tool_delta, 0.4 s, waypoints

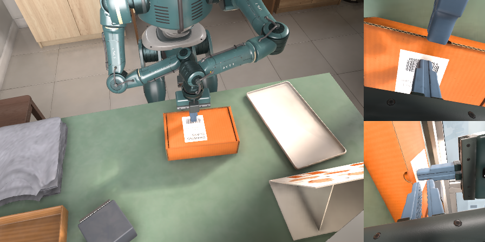R -1 777 706, 8 20 -98, 3 -98 -19, 10. L 3 792 643, 0 100 -1, 100 0 10, 0. Base. Camera 1617, -4 78 62, 100 5 0

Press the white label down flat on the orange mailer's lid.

R481533508502504499530 L498535447500501500540 B500500500
